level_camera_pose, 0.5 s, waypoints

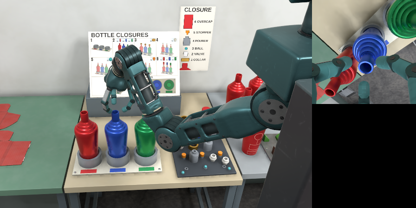R -129 581 887, -14 99 6, 35 10 -93, 43, tips 0 -29 152, 26 15 152, -26 15 152. Base. Camera 839, 1 54 84, 100 -2 0
R468645472486599506535510407043t500500500i500500500m500500500 B500500500

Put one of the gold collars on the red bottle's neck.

R484646487490599506516508402051t500496501i503502500m497502500
